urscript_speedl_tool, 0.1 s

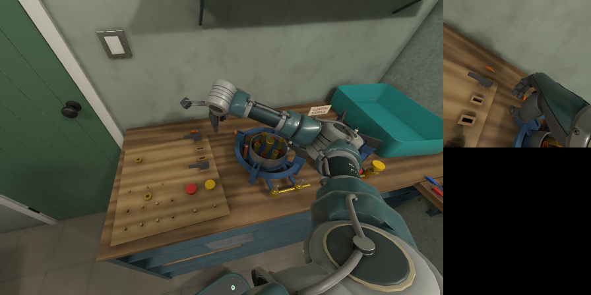R -26 446 510, 0 100 -1, -8 1 100, 24, tips 15 27 124, 24 67 125, 7 66 125, -10 40 66, -21 39 59. Base. Head -28 48. Camera 582, 0 75 67, 100 0 0

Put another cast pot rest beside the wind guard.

speedl(in_tool([0.191, 0.108, 0.088, 0.00, -0.02, -0.41]), a=5)
rq_move(190)
set_thumb([0.000, 0.000, 0.000])
set_index([0.000, 0.000, 0.000])
set_middle([0.000, 0.000, 0.000])
set_ring([0.000, 0.000, 0.000])
set_little([0.000, 0.000, 0.000])
set_base([0.000, 0.000, 0.00])
set_head([0.00, 0.00])
